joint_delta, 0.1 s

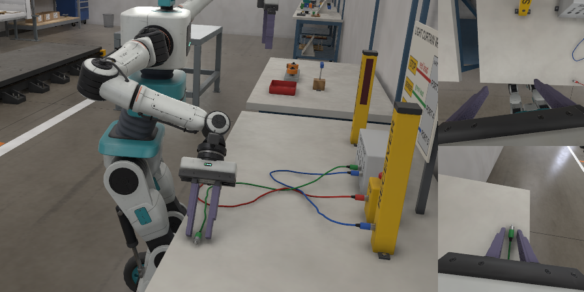R joints 104 110 -123 107 -141 82 108, 220 -720 18, -11 -64 -76, -99 16 0, 32. L joints 132 28 -103 90 -53 98 -120, 423 122 327, 0 0 -100, 0 -100 0, 128. Torso joints 360. Base. Camera 239 -1685 573, 1 94 -34, 100 0 5

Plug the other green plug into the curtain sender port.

R500500500500500500500468
